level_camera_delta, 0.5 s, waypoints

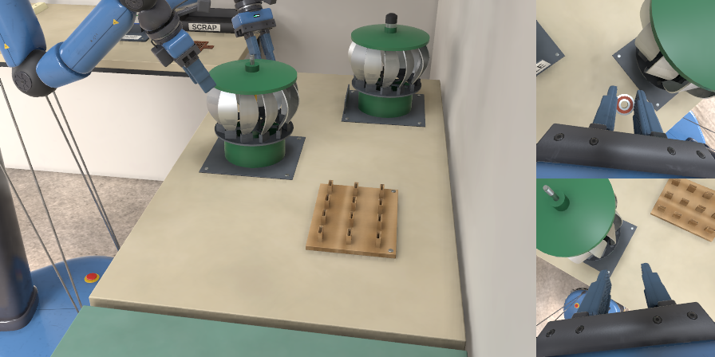R -140 491 1262, 45 86 23, 45 0 -89, 46. L -18 571 1596, 26 87 -43, -85 0 -52, 27. Base. Camera 750, -1 50 87, 100 1 0

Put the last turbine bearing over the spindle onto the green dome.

L491403426500500500473 B500500500
